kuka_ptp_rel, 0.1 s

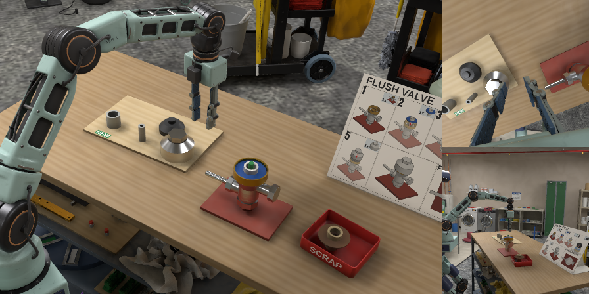R joints -25 40 -29 65 18 80 -9, 616 87 164, 0 0 -100, 12 -99 0, 42. Torso joints 305. Base. Camera -177 -844 1038, 53 57 -62, 76 -65 5

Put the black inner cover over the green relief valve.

PTP_REL {A1 -1.13, A2 1.23, A3 1.00, A4 -1.58, A5 -0.07, A6 0.09, A7 0.64}
